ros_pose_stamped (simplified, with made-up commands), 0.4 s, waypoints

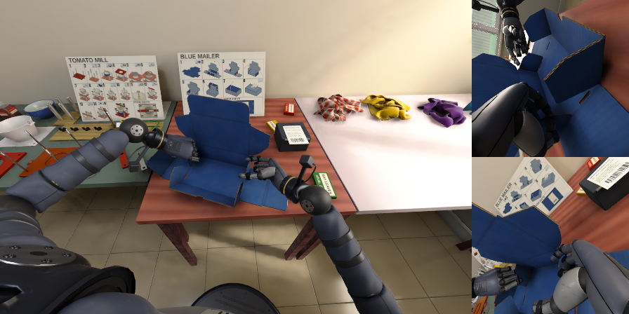R 483 89 92, -5 98 -17, 97 1 -24, 53, tips 15 0 124, 15 93 126, 6 44 74, -10 40 66, -21 39 60. L 514 307 37, 52 -2 -85, 3 100 0, 0, tips 18 -37 106, 19 -51 108, 7 -45 62, -10 -43 56, -22 -42 51. Base. Camera 125 21 523, 66 19 -73, 28 -96 0
right_pose: {position: {x: 0.4830, y: 0.0886, z: 0.0924}, orientation: {x: -0.590, y: -0.485, z: -0.382, w: 0.520}}
right_gripper: {position: 0.0527}
right_thumb: {thumb_x: 0.0150, thumb_y: 0.0005, thumb_z: 0.1243}
right_index: {index_x: 0.0152, index_y: 0.0928, index_z: 0.1256}
right_middle: {middle_x: 0.0063, middle_y: 0.0437, middle_z: 0.0743}
right_ring: {ring_x: -0.0096, ring_y: 0.0402, ring_z: 0.0656}
right_little: {little_x: -0.0209, little_y: 0.0387, little_z: 0.0599}
left_pose: {position: {x: 0.5141, y: 0.3066, z: 0.0368}, orientation: {x: 0.014, y: 0.963, z: -0.004, w: 0.270}}
left_gripper: {position: 0.0000}
left_thumb: {thumb_x: 0.0175, thumb_y: -0.0368, thumb_z: 0.1060}
left_index: {index_x: 0.0194, index_y: -0.0506, index_z: 0.1080}
left_middle: {middle_x: 0.0067, middle_y: -0.0448, middle_z: 0.0624}
left_ring: {ring_x: -0.0101, ring_y: -0.0428, ring_z: 0.0559}
left_little: {little_x: -0.0220, little_y: -0.0422, little_z: 0.0510}
base: {forward: 0.0000, left: 0.0000, turn_left: 0.000}

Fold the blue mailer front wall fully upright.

right_pose: {position: {x: 0.4847, y: 0.0901, z: 0.0745}, orientation: {x: -0.591, y: -0.485, z: -0.381, w: 0.520}}
right_thumb: {thumb_x: 0.0152, thumb_y: -0.0002, thumb_z: 0.1244}
right_index: {index_x: 0.0150, index_y: 0.0933, index_z: 0.1256}
right_middle: {middle_x: 0.0063, middle_y: 0.0439, middle_z: 0.0743}
right_ring: {ring_x: -0.0097, ring_y: 0.0399, ring_z: 0.0658}
right_little: {little_x: -0.0206, little_y: 0.0387, little_z: 0.0599}
left_pose: {position: {x: 0.5150, y: 0.3073, z: 0.0290}, orientation: {x: 0.014, y: 0.964, z: -0.004, w: 0.266}}
left_thumb: {thumb_x: 0.0195, thumb_y: -0.0529, thumb_z: 0.0988}
left_index: {index_x: 0.0233, index_y: -0.0337, index_z: 0.0931}
left_middle: {middle_x: 0.0067, middle_y: -0.0448, middle_z: 0.0629}
left_ring: {ring_x: -0.0103, ring_y: -0.0430, ring_z: 0.0556}
left_little: {little_x: -0.0216, little_y: -0.0422, little_z: 0.0512}
